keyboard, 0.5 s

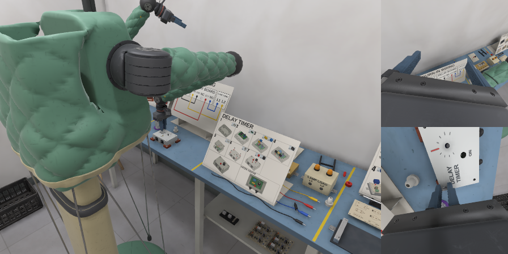R -181 786 1392, 0 100 0, -71 0 -70, 15. L -52 184 1527, 83 51 25, 23 9 -97, 110. Base. Camera 840, 0 49 87, 100 1 0

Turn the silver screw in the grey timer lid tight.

R> s1 e11 x15
